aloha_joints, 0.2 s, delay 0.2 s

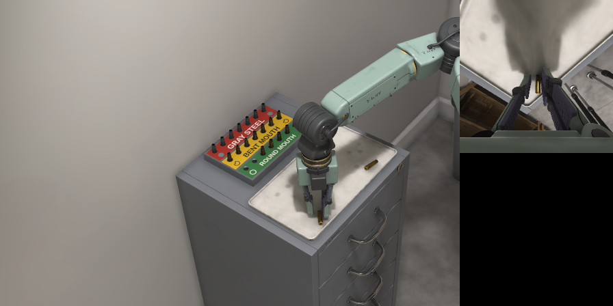R joints 50 105 -88 126 -76 83 124, 598 97 811, 0 0 -100, -74 -67 0, 19. Torso joints 578. Base. Camera -59 950 1998, 54 -50 -68, -74 -66 -10
[0.869, 1.838, -1.530, 2.199, -1.328, 1.445, 2.157, 0.16, 0.578, 0.000, 0.000, 0.000]

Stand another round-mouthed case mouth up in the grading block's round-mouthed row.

[0.862, 1.831, -1.558, 2.206, -1.355, 1.432, 2.167, 0.07, 0.578, 0.000, 0.000, 0.000]
